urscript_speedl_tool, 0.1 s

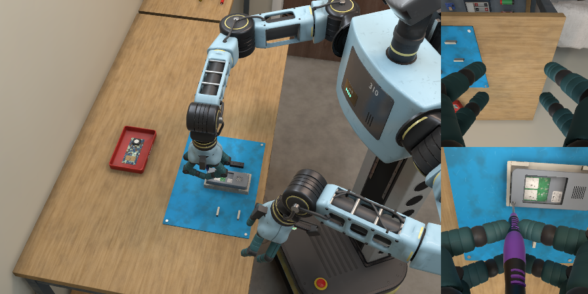R -35 1056 737, 1 100 -1, 99 -2 -12, 3, tips 18 -10 107, 19 9 107, -19 5 109, -19 -5 109. L 78 957 497, -34 94 7, -19 0 -98, 58, tips 19 37 131, 19 -36 131, -19 -37 131, -19 36 131. Base. Camera 1135, 0 79 62, 100 0 0

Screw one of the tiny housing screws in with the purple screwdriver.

speedl(in_tool([-0.004, -0.041, 0.010, 0.01, -0.10, 2.20]), a=5) # right
rq_move(255) # right
set_thumb([0.000, 0.000, 0.000]) # right
set_index([0.000, 0.000, 0.000]) # right
set_middle([0.000, 0.000, 0.000]) # right
set_ring([0.000, 0.000, 0.000]) # right
speedl(in_tool([0.000, 0.000, 0.000, 0.00, 0.00, 0.00]), a=5) # left
rq_move(123) # left
set_thumb([0.000, 0.000, 0.000]) # left
set_index([0.000, 0.000, 0.000]) # left
set_middle([0.000, 0.000, 0.000]) # left
set_ring([0.000, 0.000, 0.000]) # left
set_base([0.000, 0.000, 0.00])
